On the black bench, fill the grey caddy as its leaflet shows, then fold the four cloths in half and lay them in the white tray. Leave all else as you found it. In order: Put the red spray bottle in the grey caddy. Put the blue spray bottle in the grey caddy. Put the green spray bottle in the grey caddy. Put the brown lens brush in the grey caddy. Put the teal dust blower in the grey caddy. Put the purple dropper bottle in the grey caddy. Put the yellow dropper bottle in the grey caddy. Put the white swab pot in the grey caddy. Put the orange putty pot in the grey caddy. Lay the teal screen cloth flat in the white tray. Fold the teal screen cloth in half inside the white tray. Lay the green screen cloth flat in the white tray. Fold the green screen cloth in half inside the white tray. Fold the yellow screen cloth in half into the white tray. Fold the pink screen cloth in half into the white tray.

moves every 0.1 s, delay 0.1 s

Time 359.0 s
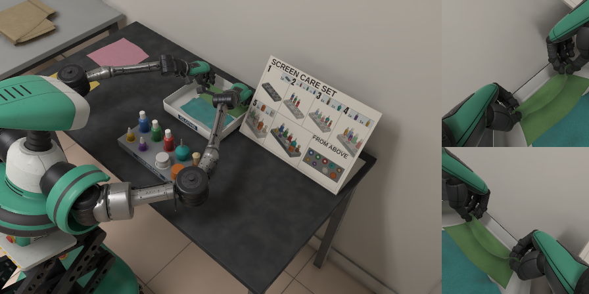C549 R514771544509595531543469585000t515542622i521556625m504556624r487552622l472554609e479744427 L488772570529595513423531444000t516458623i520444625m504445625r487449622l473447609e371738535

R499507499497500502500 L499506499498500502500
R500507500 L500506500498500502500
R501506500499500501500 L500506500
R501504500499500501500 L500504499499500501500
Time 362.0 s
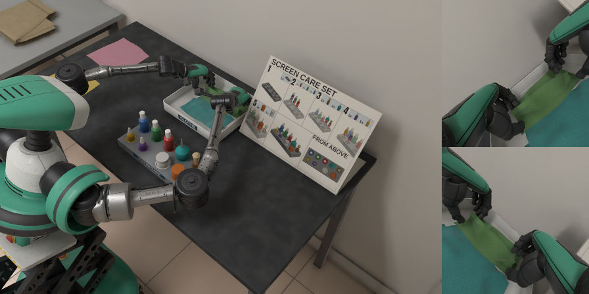C549 R511772541506596527544473586032t515523624i521571625m504570625r487571622l472573609e479743424 L485773567526596509422527443032t515477624i521430625m504430625r487429622l472427609e369738537

R497490497t500499500m500501500r500501500l500501500 L497489497r500499500l500499500
R496489497 L497490497
R496489497t500499500i500501500m500501500r500501500l501502500 L496490497t500501500i500499500m500499500l500499500
R493486497499500501500 L493487496499501501500
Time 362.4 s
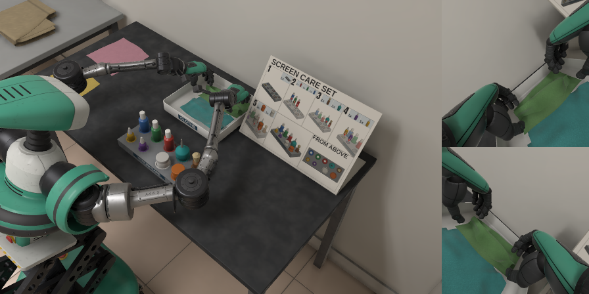C549 R510768540506596527544473586034t515523624i521571625m504571625r487572622l472573609e479742423 L484769566526596509422527443033t515477624i521429626m504429625r487428622l472426609e367736538

R490483496498499501500t500499500i500501500m500501500r500501500l500501500 L490483496499501502500t500502500m500499500r500499500l500499500
R487481496497499501500i500501500 L487481496498501502500
R487481495497499501500t500498500i500501500m500502500r500501500l500501500 L487481495498501502500i500499500m500499500r500498500l500498500e491489505
R487481496497499502500r500501500e499489501 L487481496498501503500l500499500e491488503
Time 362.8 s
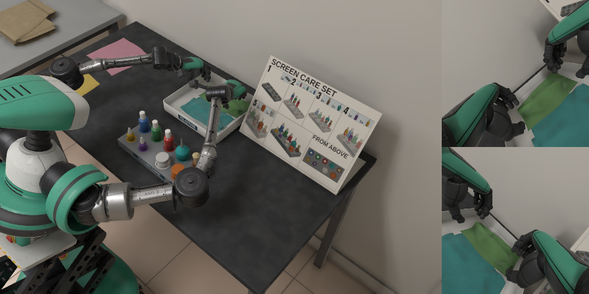C549 R506762538505597525543476587035t515522624i521572625m504572625r487573622l472575609e479740423 L480762564524597508421524443036t515479624i521428626m504428625r487427622l472425609e364733540

R487482496497499502500i500501500r500502500l500502500 L487482495498501503500t500502500i500498500m500499500l500499500e492489503
R486481496497499502500r500501500l500501500 L487481495498501503500i500499500m500499500l500499500e491490502
R486483496497499501500t500499500i500501500m500501500r500501500l500501500 L486483495498501503500i500499500m500499500r500499500e492490502
R489485497498499501500 L489485496e494492502
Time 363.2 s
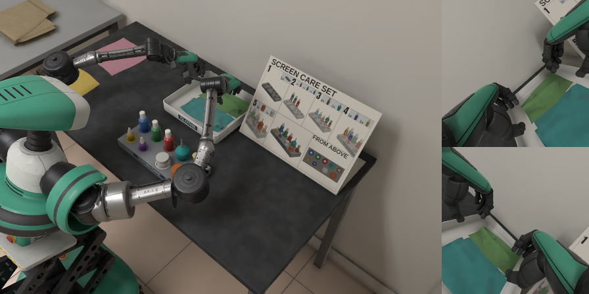C549 R501755537502598521543480588038t515520624i521573625m504574625r487574622l472576609e479735424 L475756562521598505420520444038t514480624i521426626m504427625r487426622l472424609e360728541

R492490498 L492489498499501501500
R497494499499500501500
R499497499 L499497499
hold
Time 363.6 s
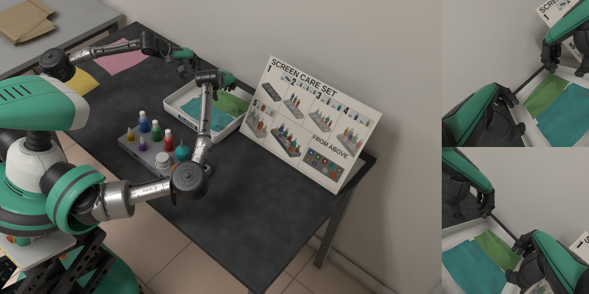C549 R497750536501598518542483589039t514520624i521574625m504575625r487575622l472577609e478733424 L471750561519598503419518445040t514481624i521426626m504426625r487425622l472424609e358726542

hold
R499501504500501500500m500499500r500499500 L493499504500500501500
R497502510499502500500t501502500i500498500m500498500r500498500l500498500 L486499508
R494504516499503500500t501505500i500497500 L478498512499500501500
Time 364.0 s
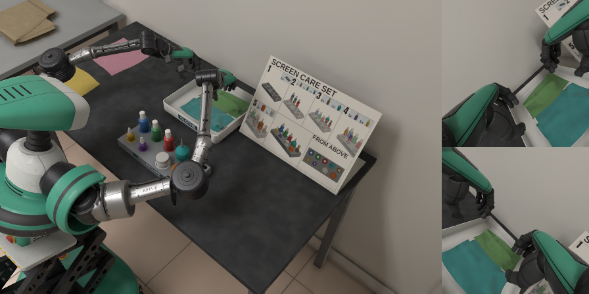C549 R497750536500598518543484589039t514520624i521574625m504574625r487575622l472577609e478733425 L470750561518598503418517445040t514481624i521426626m504426625r487425622l472424609e358726542

R493504520499504499500t500502500m500498500r500497500 L473497514
R493505521499505500500t500502500l500498500 L470496515499500501500
R493505521499505500500t500505499i500497499m500497499r500497500l500497500 L470497515499500501500e473499511
R493505521498505500500t500501500i500499500m500499500 L470497515498500501500
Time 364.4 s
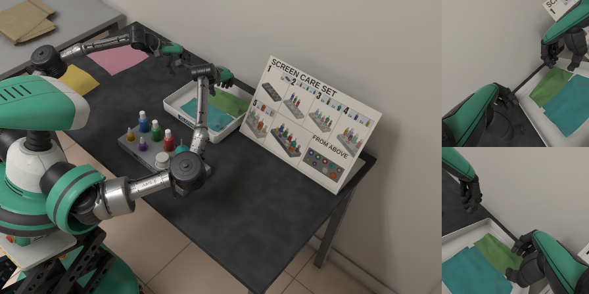C549 R494752544501599516547485587034t515523624i521571625m504572625r487571622l472574609e476732433 L459749567517598502418516444040t514481624i521426626m504426625r487425622l472424609e348727548

R493504521498505500500t500504500i500497500m500499500r500498500l500497500 L470497515
R493504521499505499500t500500501i500499500m500499500 L469497515499500501500
R493505521499505499500t500501500r500497500l500497500 L469497515499500502500
R493505521499505500500t500506499i500497500m500497500 L470497515
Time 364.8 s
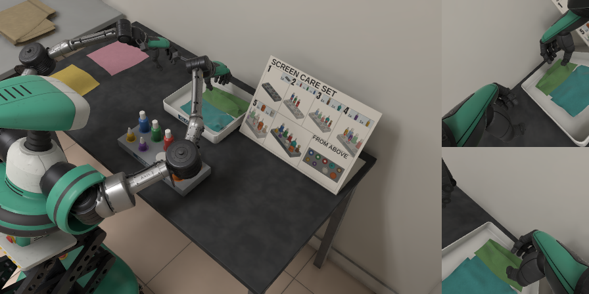C549 R492754552502599514553488584029t515526624i521569625m504571625r487569622l472571609e472731443 L448748573517599500418514444040t514481624i521426626m504426625r487425622l472424609e337727552

R493505521499505500500t500502500m500496500l500498500 L470497515499500501500e476501504
R494506520499504500500t500503499i500499500m501500500r500499500 L470497516498500501500e477501503
R495507518499504500500t500499500i500499500m500499500 L471496515e478501502
R497510514499504500500t500501500 L476498511499500501500
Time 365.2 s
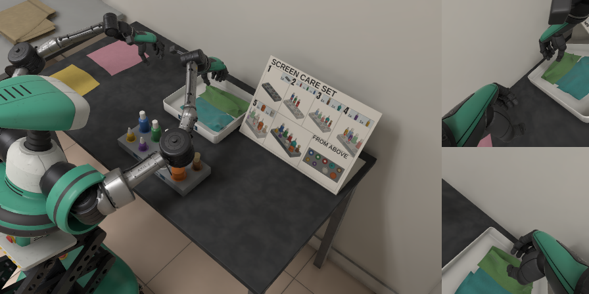C549 R489757562502599511559490580022t515529624i521566625m504567625r487566622l472568609e467731453 L434747580515599499418512444040t514481624i521426626m504426625r487425622l472423609e326728553

R498510512499503500500t500505499i500497499m500498499 L483498508
R498510511499502500500m500498500 L491499504
R498510510500502500500t500499500i500501500m500500501
R498511510500503500500t500501500i500499500m500500501 L500499500
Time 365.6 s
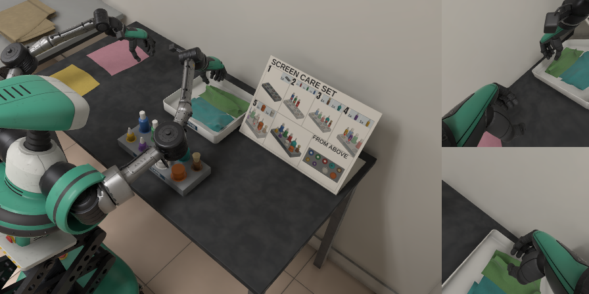C549 R488761567502600509563492578018t515532623i521564625m504566625r487566622l472568609e462732460 L426747584514599498418511443040t514481624i521426626m504426625r487425622l472424609e320729554

R498512509499503500500t500495501i500502501
R498511508499502500500i500501501m500499500
R499510506
R499509504
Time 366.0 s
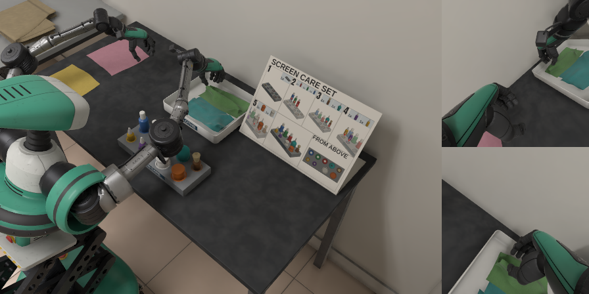C549 R487767571502600508566493575021t515530624i521565625m504566626r487566622l472568609e458733465 L426747584514599498418510443040t514481624i521426626m504426625r487425622l472423609e320729554

R500509501
R500508500
R500508500
R500508500
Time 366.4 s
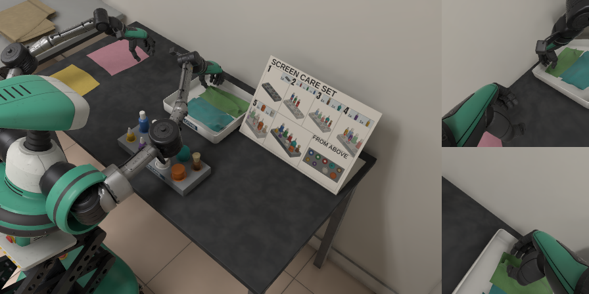C549 R486771572502600508566493575022t515529624i521565626m504565626r487566622l472568609e457735466 L426747584514599498418510443040t514481624i521426626m504426625r487425622l472424609e320729554

R500509500e501500499
R500507500e501499500
R500504499
hold
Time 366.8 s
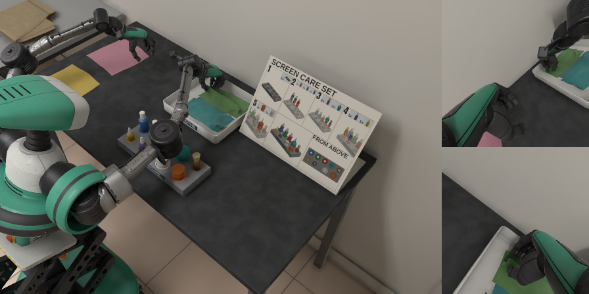C549 R486774572502600508566493575022t515529624i521565626m504565626r487566622l472568609e458736465 L426746584514599498418510443040t514481624i521426626m504426625r487425622l472424609e320729554

hold
hold
hold
R499502501
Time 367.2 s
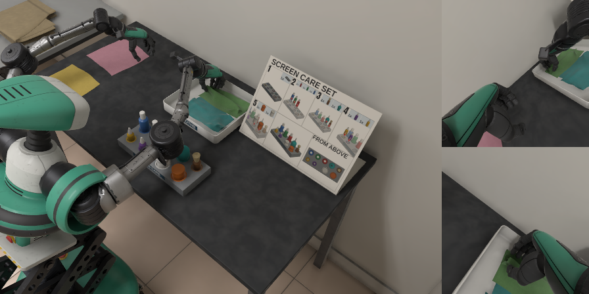C549 R486775572502600508566493575022t515529624i521565626m504565626r487566622l472568609e458736465 L426746584514599498418511443040t514481624i521426626m504426625r487425622l472424609e321729554

R500504502t500501501i500499500m500499500r500499500l500499500
R500504501t500503499i500497499m500498499
R500502500t500501500i500499500m500499500
hold
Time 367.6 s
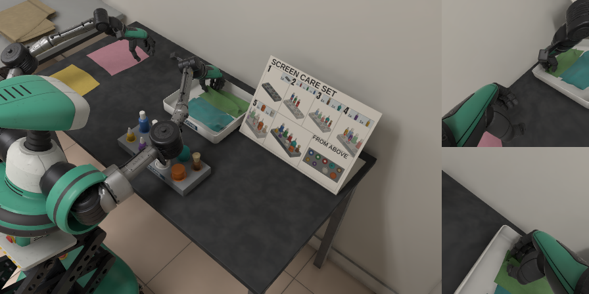C549 R486776573502600508566493575019t515530624i521564625m504564625r487565622l472568609e458737466 L426747584514599498418510443040t514481624i521426626m504426625r487425622l472424609e321729554

hold
Rt500501500i500498500m500498500r500497500l500497500
Rt500502500m500499500r500493500l500493500
Rt500507499i499496499m500498499
Rt500508498i499495499m500497499r500495500l501495500
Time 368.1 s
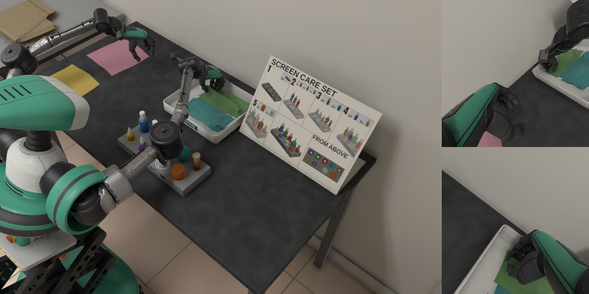C549 R486776573502600508566493575017t515530624i521563626m504563625r487562622l472564609e458737465 L426747584514599498418510443040t514481624i521426626m504426625r487425622l472423609e321729554

Rt500505499i500497499
Rt500498501i500500501m500499500r500501500l500501500
Rt500497501i500501500m500501500r500499500l500499500
Rt500502499i500498499m500499500r500498500l500498500
Rt500502501i500497500m500496501r500499500l500499500
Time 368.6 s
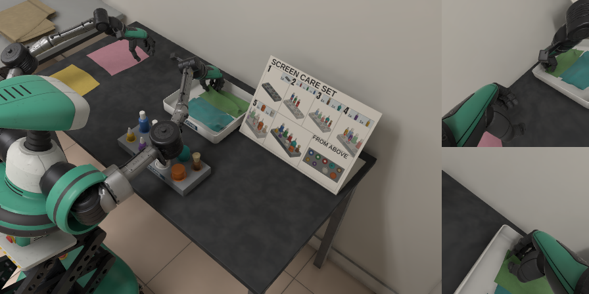C549 R486776573502600508566493575011t515535624i521560625m504561625r487558622l472560609e458737465 L426747584514599498418510443040t514481624i521426626m504426625r487425622l472424609e321729554

hold
Rt500499500i500501500m500501500r500499500l500499500
Rt500507498i500497499m500498499r500495500l500495500
Rt501509497i500496499m500497499
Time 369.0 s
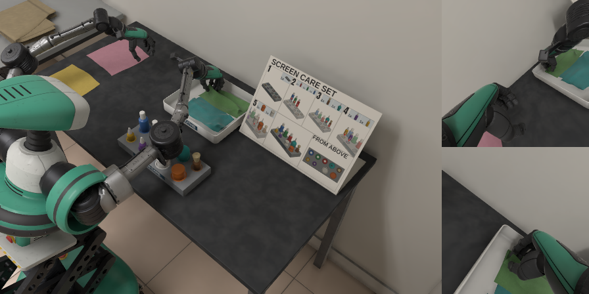C549 R486776573502600508566493575006t515536625i521557625m504557626r487557622l472559609e458737465 L426747584514599498418510443040t514481624i521426626m504426625r487425622l472424609e321729554

hold
hold
Ri500497499
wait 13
R499499499499500501500
